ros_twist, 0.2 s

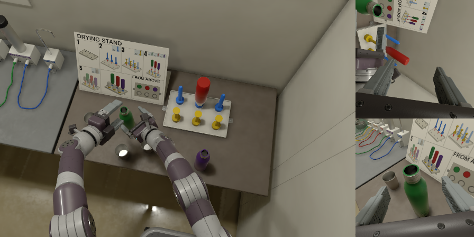R 590 264 1000, 53 72 -44, 81 -59 1, 94. L 527 272 1193, 84 -32 -44, 48 5 88, 72. Base. Camera 154 9 2193, 37 5 -93, 19 -98 2

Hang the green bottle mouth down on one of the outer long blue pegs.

right_twist: {linear: {x: 0.041, y: 0.057, z: -0.076}, angular: {x: 0.00, y: 0.00, z: 0.00}}
right_gripper: {position: 0.094}
left_twist: {linear: {x: 0.000, y: 0.000, z: 0.000}, angular: {x: 0.00, y: 0.00, z: 0.00}}
left_gripper: {position: 0.072}
cmd_vel: {linear: {x: 0.000, y: 0.000}, angular: {z: 0.00}}
